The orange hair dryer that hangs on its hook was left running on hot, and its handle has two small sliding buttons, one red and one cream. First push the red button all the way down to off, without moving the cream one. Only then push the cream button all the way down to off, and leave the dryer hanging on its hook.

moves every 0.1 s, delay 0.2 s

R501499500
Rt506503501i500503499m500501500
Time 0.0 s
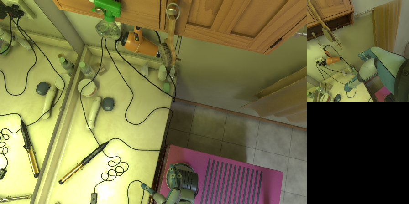C579 R506682228455555570585504552081t513490603i518589604m503590605r489590602l476588586e525745130

Rt531522501i501508497m500508499r500503499
Rt548548489i503520488m500521494r499511496l498504498
Rt541569472i504526481m500527489r497523487l495508494
Rt508573461i504523481m500524486r496525483l492513489
Rt487551470i502513487m500516489l492512488
Ri501504496l495506494
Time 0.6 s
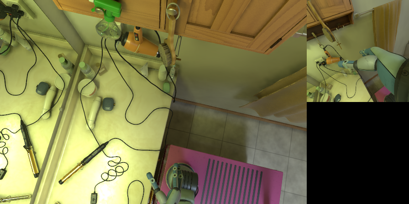C579 R506682228455555570585504552061t563534594i520606595m503610600r488602597l474591584e525745130

Rt491508496i501502498m501502499r500504497l498502498
Rt495499504i501495505m501474515r500493507l499499501
Rt492491511i502486511m501428510r503453518l502477512
Rt486486513i502480514m501414473r505418497l510443506
Rt480485510i502487508m500441450r506426461l514435476
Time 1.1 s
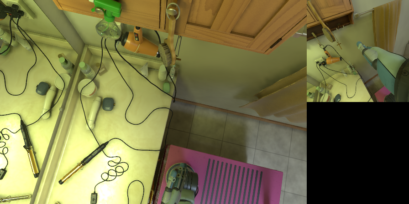C579 R506682228455555570585504552016t549583567i523614588m504609601r486614590l467599577e525745130

Rt486489506i500490505m500481458r499462450l509459459
Rt492494502i499493503r500493470l506488469
Rt498498499m500500495r501501489
Rt500499499m500500498r501500498
R499503508500499498500r501500498l501500498
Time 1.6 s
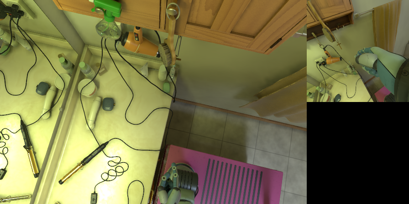C579 R506682228455555570585504552000t528566580i524594601m504534555r491531553l481531549e525745130

R495509520501498493500
R491514532502497489500r500500498
R488518541502496486500l500500499
R487521547503495484500
R487521548503495484500
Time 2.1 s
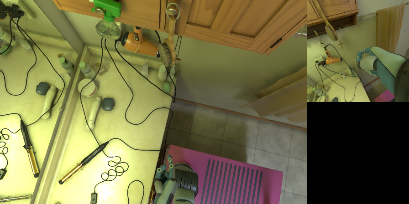C579 R503686236458559569584495554000t528566579i524592602m504534554r492531550l482531547e524745131

R487521548503495484500l500501499
R487520548503495484500
R487520548503495484500
R488519548503496484500
R488519549503496483500
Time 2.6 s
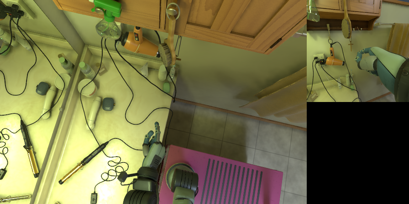C579 R495698265472567569571466561000t528566579i524592602m504534554r492531549l482531546e522740139

R488519549503495483500
R490518548503495484500
R491518550503495484500
R491516550503495484500
R492514551503495484500
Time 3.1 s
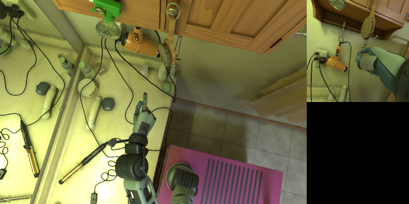C579 R489709292489570571551443564000t528566579i524592602m504534554r492531549l482531546e516733153

R493513551503495484500
R495511551503495484500
R498508549503495485500
R500505546502496486500
R502501537502497489500
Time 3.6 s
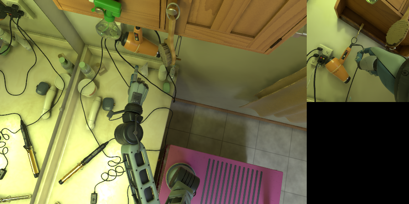C579 R485717320503567574524428565000t528566579i524592602m504534554r492531549l482531546e509727173

R504497526502497492500
R504497515501498495500
R502498505501499498500
hold
hold
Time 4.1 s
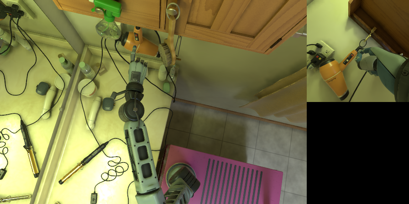C579 R486717335511565575509424564000t528566579i524592602m504534554r492531549l482531546e508725184

hold
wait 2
R502498498
hold
hold
R501499501
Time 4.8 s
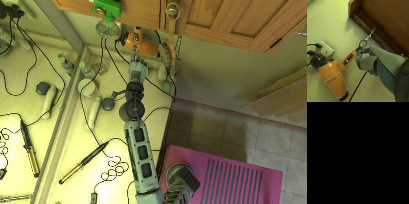C579 R486717335511564576509423564000t528566579i524592602m504534554r492531549l482531546e507725183

R501502510
R502506519
R503506521
R503504520
R503502518
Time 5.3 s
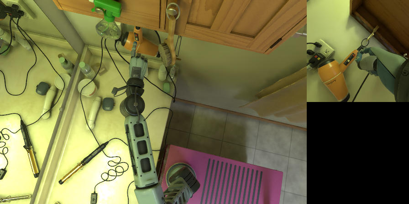C579 R486719342511564576509423564000t528566579i524592602m504534554r492531549l482531546e506725189

R504500515
R505499512
R505499510
R505499509
R505500508
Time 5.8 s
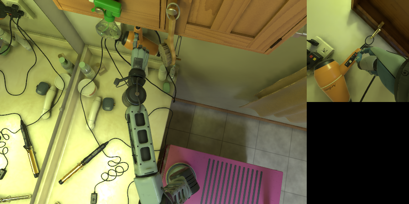C579 R488720351511564576509423564000t528566579i524593602m504534554r492531549l482531546e505725197

R504502504
R503505501i501500500
R502506500
R501507500
R501507500
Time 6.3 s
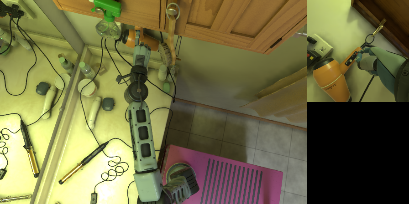C579 R489722353510564576509423563000t528566579i525597600m504534554r492531549l482531546e503725198

R501508500i500495502
R501509500i500493503
R501509500i499489505
R501508500i499489505
R501508500i499487506
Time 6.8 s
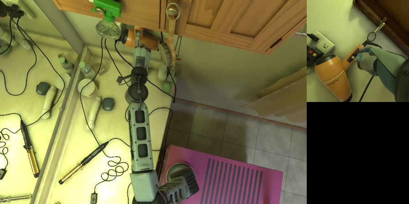C579 R489725353510564577509423563000t528566579i525601597m504534554r492531549l482531546e499727197

R501508500i499486506
R501508499
R500506499i500491503
R501505499i501500500
R501503499i500504499
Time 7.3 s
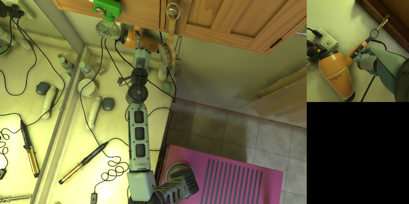C579 R489730353510564576509423564000t528566579i524586604m504534554r492531549l482531546e495728197

R502499499i500507498
R501491498i500503499
R501485497i500502499
R500485495i501502499
R499489493
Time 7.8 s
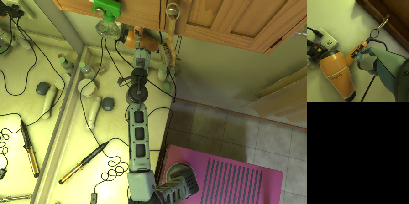C579 R489728353511564576509423564000t528566579i523590603m504534554r492531549l482531546e498727197

R498496490
R498502488
R499506489
R500506491
R501503495
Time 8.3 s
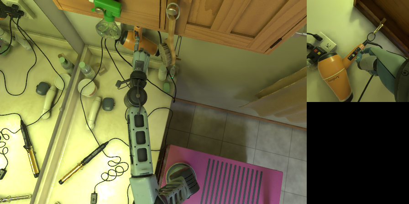C579 R488727348511564576509423564000t528566579i524592602m504534554r492531549l482531546e498727193

hold
hold
hold
hold
hold
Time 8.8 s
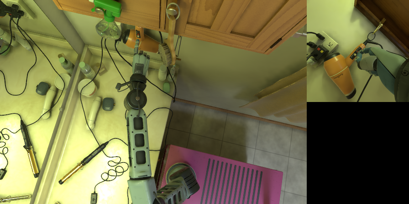C579 R488728347511564576509423564000t528566579i525592602m504534554r492531549l482531546e497728191

hold
hold
hold
hold
hold
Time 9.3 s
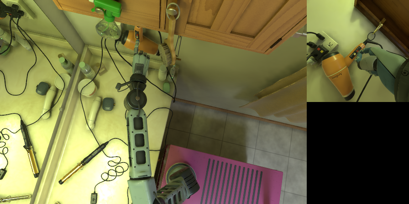C579 R488728347511564576509423564000t528566579i525592602m504534554r492531549l482531546e497728191

hold
hold
hold
hold
hold
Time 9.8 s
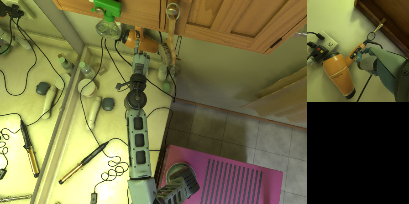C579 R488728347511564576509423564000t528566579i525592602m504534554r492531549l482531546e497728191

hold
hold
hold
hold
hold
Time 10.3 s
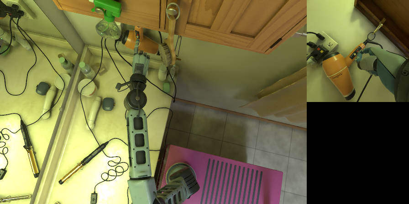C579 R488728347511564576509423564000t528566579i525592602m504534554r492531549l482531546e497728191

hold
hold
hold
hold
hold
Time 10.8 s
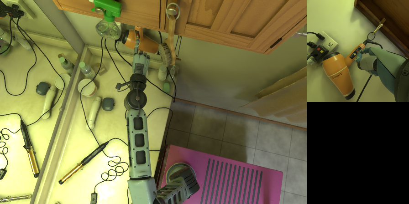C579 R488728347511564576509423564000t528566579i525592602m504534554r492531549l482531546e497728191

hold
hold
hold
hold
hold
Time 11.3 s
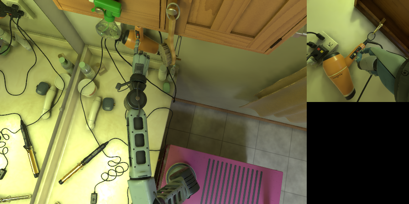C579 R488728347511564576509423564000t528566579i525592602m504534554r492531549l482531546e497728191

hold
R501500506
R502501513
R503501514
R503500510
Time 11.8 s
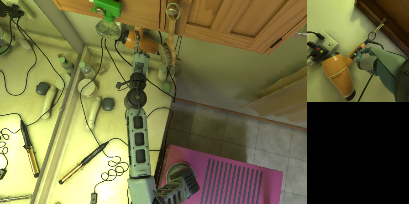C579 R488728350511564576509423564000t528566579i525592602m504534554r492531549l482531546e497728194

R502502505
R502504502
R501506501
R502508501
R502509501i500496501
